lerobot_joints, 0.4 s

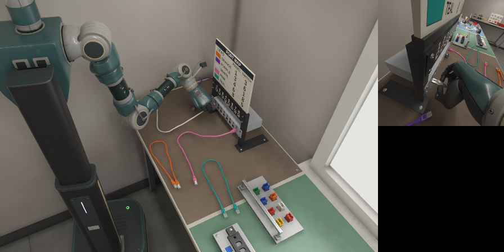R joints -3 11 45 89 -36 -93 121, 206 -595 887, 8 -40 -91, -95 -32 5, 2, tips 18 35 106, 19 58 108, 6 46 63, -10 44 56, -22 42 51. Torso joints 880. Base. Camera -835 -306 1908, 67 -12 -73, -18 -98 0
{"j1.pos": -3.0, "j2.pos": 10.7, "j3.pos": 45.0, "j4.pos": 89.5, "j5.pos": -36.3, "j6.pos": -93.5, "j7.pos": 121.0, "grip.pos": 2, "thumb_x.pos": 18.1, "thumb_y.pos": 34.7, "thumb_z.pos": 106.0, "index_x.pos": 19.5, "index_y.pos": 58.2, "index_z.pos": 108.1, "middle_x.pos": 6.0, "middle_y.pos": 45.7, "middle_z.pos": 62.7, "ring_x.pos": -10.1, "ring_y.pos": 43.6, "ring_z.pos": 55.7, "little_x.pos": -22.2, "little_y.pos": 41.9, "little_z.pos": 50.7, "t1.pos": 879.6, "forward.pos": 0.0, "left.pos": 0.0, "turn_left.pos": 0.0}

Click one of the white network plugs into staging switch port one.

{"j1.pos": -3.0, "j2.pos": 10.9, "j3.pos": 44.9, "j4.pos": 88.7, "j5.pos": -36.7, "j6.pos": -92.9, "j7.pos": 121.5, "grip.pos": 0, "thumb_x.pos": 19.6, "thumb_y.pos": 43.8, "thumb_z.pos": 101.0, "index_x.pos": 20.4, "index_y.pos": 49.3, "index_z.pos": 103.2, "middle_x.pos": 6.0, "middle_y.pos": 45.7, "middle_z.pos": 62.8, "ring_x.pos": -10.2, "ring_y.pos": 43.7, "ring_z.pos": 56.1, "little_x.pos": -21.7, "little_y.pos": 42.0, "little_z.pos": 50.7, "t1.pos": 879.6, "forward.pos": 0.0, "left.pos": -0.2, "turn_left.pos": 0.0}
